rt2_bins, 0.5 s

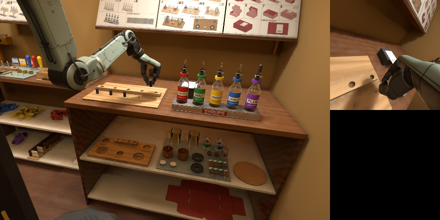R 598 109 112, 5 -1 -100, 93 -36 5, 3, tips 19 40 149, 22 69 151, 8 54 76, -13 51 67. Base. Camera -76 -617 439, 66 60 -45, 69 -72 4

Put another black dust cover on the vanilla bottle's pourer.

0 182 60 166 127 128 127 254 128 128 128 128 128 128 128 128 128 128 128 128 128 128 128
